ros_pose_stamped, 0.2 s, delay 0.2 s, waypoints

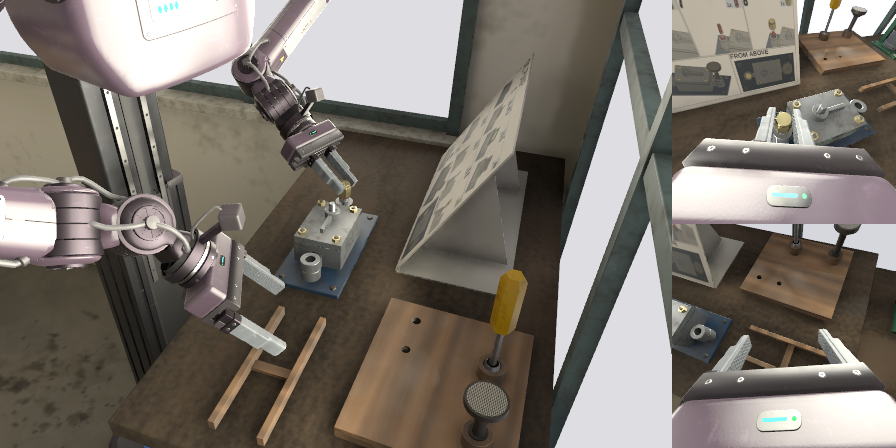R 328 -111 937, 52 44 -73, 64 -77 0, 98. L 202 236 912, 85 -12 -51, -14 -99 0, 23. Base. Camera 688 -482 1463, -46 66 -60, 82 57 0
right_pose: {position: {x: 0.3282, y: -0.1106, z: 0.9372}, orientation: {x: -0.874, y: -0.319, z: -0.345, w: 0.126}}
right_gripper: {position: 0.0983}
left_pose: {position: {x: 0.2023, y: 0.2364, z: 0.9116}, orientation: {x: 0.868, y: -0.063, z: 0.492, w: 0.036}}
left_gripper: {position: 0.0232}
base: {forward: 0.0000, left: 0.0000, turn_left: 0.000}

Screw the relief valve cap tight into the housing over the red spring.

right_pose: {position: {x: 0.3286, y: -0.1115, z: 0.9371}, orientation: {x: -0.874, y: -0.318, z: -0.345, w: 0.126}}
left_pose: {position: {x: 0.2025, y: 0.2371, z: 0.9061}, orientation: {x: 0.868, y: -0.070, z: 0.491, w: 0.039}}
left_gripper: {position: 0.0177}
base: {forward: 0.0008, left: 0.0007, turn_left: 0.000}
